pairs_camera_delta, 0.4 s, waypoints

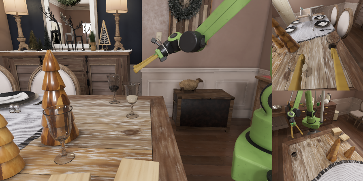R -1 -119 952, -83 53 14, -2 -28 96, 96. Camera 377, -1 -96 -27

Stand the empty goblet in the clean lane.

position x=+32 y=+48 z=-101 rotation rx=-0.4 ry=-0.5 rz=+0.1
